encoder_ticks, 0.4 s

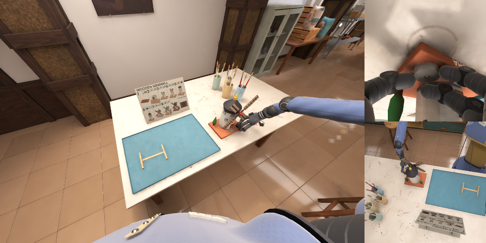R joints 89 70 -119 93 -32 18 -29, 764 -498 34, 28 49 -83, -83 56 5, 20, tips 0 -26 159, 15 29 161, -15 4 157. Torso joints 727. Base. Head -3 47. Camera 135 -13 782, 68 -3 -73, -5 -100 -1
3064,2846,696,3104,1679,2256,1721,20,0,-26,159,15,29,161,-15,4,157,727,0,0,2048,2017,2583

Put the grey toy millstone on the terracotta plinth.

3064,2846,696,3104,1679,2256,1721,45,0,-35,160,15,38,165,-15,27,159,727,0,0,2048,2019,2583
